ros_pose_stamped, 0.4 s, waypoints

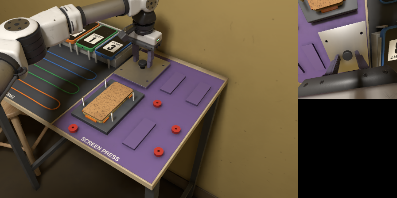R 907 27 894, 0 1 -100, 7 100 1, 46. Base. Camera 217 -361 1471, 64 33 -69, 48 -88 3
pose: {position: {x: 0.9071, y: 0.0267, z: 0.8942}, orientation: {x: 0.034, y: 0.999, z: 0.007, w: 0.001}}
gripper: {position: 0.0461}
base: {forward: 0.0000, left: 0.0000, turn_left: 0.000}

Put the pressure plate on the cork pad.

pose: {position: {x: 0.9072, y: 0.0268, z: 0.8876}, orientation: {x: 0.034, y: 0.999, z: 0.006, w: 0.002}}
gripper: {position: 0.0151}
base: {forward: 0.0001, left: 0.0000, turn_left: 0.000}
